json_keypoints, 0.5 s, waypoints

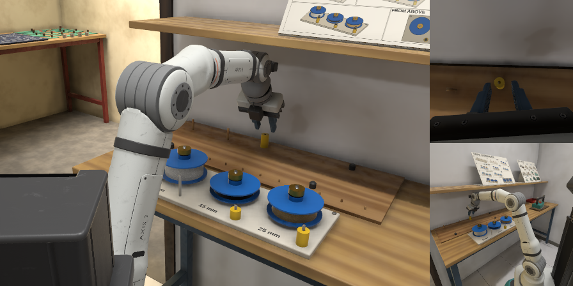R 609 -362 71, 47 -30 -83, -54 -84 0, 35. Base. Camera -397 -123 438, 92 -9 -38, -9 -100 3
{"arm": {"points": [552.3, -325.8, 170.3, 624.2, -338.7, 71.1, 594.4, -385.5, 71.1]}, "base": [0.0, 0.0, 0.000]}

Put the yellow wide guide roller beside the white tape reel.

{"arm": {"points": [566.1, -328.6, 168.0, 639.7, -342.7, 70.2, 610.0, -389.5, 70.3]}, "base": [0.3, 0.0, 0.000]}
